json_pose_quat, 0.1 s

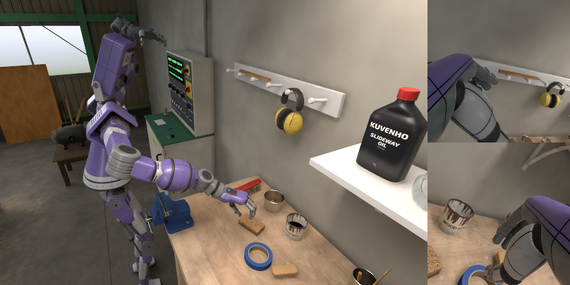R 402 -642 177, 29 -21 -93, 75 -56 36, 32, tips 15 23 125, 21 70 125, 4 71 125, -12 71 122. L 270 83 752, 16 -82 -55, -98 -9 -15, 96, tips 15 12 123, 21 -106 124, 4 -106 125, -13 -107 122. Camera -7 -1221 861, 38 80 -47, 90 -43 0
{"right": {"position": [0.402, -0.642, 0.177], "rotation": [0.162, 0.879, 0.441, 0.084], "gripper": 0.032, "thumb": [0.015, 0.023, 0.125], "index": [0.021, 0.070, 0.125], "middle": [0.004, 0.071, 0.125], "ring": [-0.012, 0.071, 0.122]}, "left": {"position": [0.270, 0.083, 0.752], "rotation": [0.265, 0.626, -0.619, 0.393], "gripper": 0.096, "thumb": [0.015, 0.012, 0.123], "index": [0.021, -0.106, 0.124], "middle": [0.004, -0.106, 0.125], "ring": [-0.013, -0.107, 0.122]}}

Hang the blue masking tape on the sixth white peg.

{"right": {"position": [0.386, -0.670, 0.139], "rotation": [0.153, 0.889, 0.424, 0.074]}, "left": {"position": [0.270, 0.082, 0.752]}}
